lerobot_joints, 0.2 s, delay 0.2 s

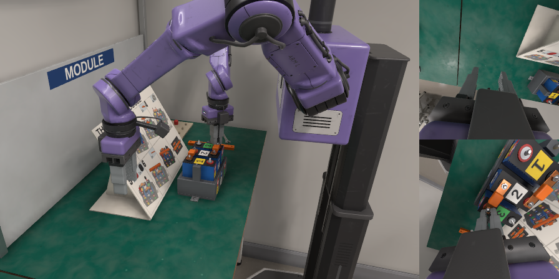R joints 127 16 42 132 -69 -49 -16, 314 -77 934, 1 0 -100, 80 59 0, 9. L joints 149 43 11 110 -39 -64 43, 467 337 1013, 0 0 -100, -3 -100 0, 46. Torso joints 820. Base. Camera 195 943 1435, 12 -89 -44, -99 -15 3
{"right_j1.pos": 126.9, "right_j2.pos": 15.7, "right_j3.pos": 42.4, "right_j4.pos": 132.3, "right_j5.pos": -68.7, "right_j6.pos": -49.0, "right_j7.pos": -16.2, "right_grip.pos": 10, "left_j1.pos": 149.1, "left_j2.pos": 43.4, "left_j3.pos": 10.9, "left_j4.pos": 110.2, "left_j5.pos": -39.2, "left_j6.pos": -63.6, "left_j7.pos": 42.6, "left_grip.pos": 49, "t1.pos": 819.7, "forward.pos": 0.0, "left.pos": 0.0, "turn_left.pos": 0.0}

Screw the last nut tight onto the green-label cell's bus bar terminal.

{"right_j1.pos": 132.7, "right_j2.pos": 9.3, "right_j3.pos": 39.0, "right_j4.pos": 133.7, "right_j5.pos": -66.7, "right_j6.pos": -40.2, "right_j7.pos": 23.4, "right_grip.pos": 0, "left_j1.pos": 148.9, "left_j2.pos": 43.4, "left_j3.pos": 10.9, "left_j4.pos": 110.1, "left_j5.pos": -39.2, "left_j6.pos": -63.6, "left_j7.pos": 42.5, "left_grip.pos": 49, "t1.pos": 820.0, "forward.pos": 0.1, "left.pos": 0.0, "turn_left.pos": 0.0}
